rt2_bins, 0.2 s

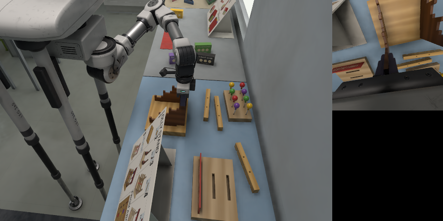R 571 -15 186, 1 0 -100, -6 100 0, 8. Base. Camera 632 -722 856, -13 69 -71, 98 18 -1

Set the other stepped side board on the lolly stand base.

0 128 129 124 128 128 128 255 128 128 128
